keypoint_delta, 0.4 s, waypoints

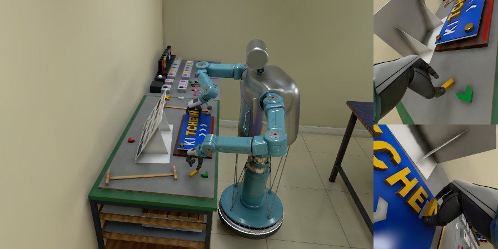R 65 909 1700, 4 94 35, -99 0 13, 36, tips 16 11 124, 15 78 125, 6 45 63. L 59 932 1181, 0 100 0, 72 0 -69, 17, tips 15 -24 124, 16 -69 125, 6 -44 74. Base. Camera 1820, 1 50 86, 100 -2 0

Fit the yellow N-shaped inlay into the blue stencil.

R499514499487499505518500501t501517498i501484497m500500500 L500500500497500503503500496t500500500i500500500m500500500 B500500500
